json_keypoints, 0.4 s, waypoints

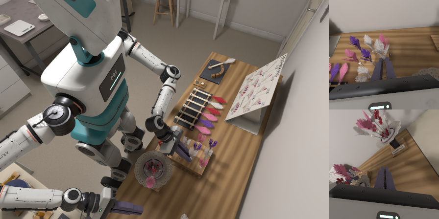R 376 -398 136, 85 20 -50, -30 -59 -75, 4. L 517 -118 109, 66 -8 -75, -12 -99 1, 11. Base. Camera 516 -488 1006, -18 55 -82, 96 29 -1
{"right": {"points": [274.9, -421.4, 195.9, 379.9, -390.8, 145.2, 372.7, -404.8, 127.3]}, "left": {"points": [438.0, -108.2, 198.9, 515.3, -133.8, 109.4, 519.0, -102.9, 109.2]}, "base": [0.0, 0.0, 0.000]}

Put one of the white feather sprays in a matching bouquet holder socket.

{"right": {"points": [274.9, -421.2, 195.7, 380.3, -389.8, 146.0, 372.2, -405.7, 125.9]}, "left": {"points": [447.6, -95.2, 262.0, 508.2, -137.2, 166.3, 517.5, -110.6, 164.6]}}
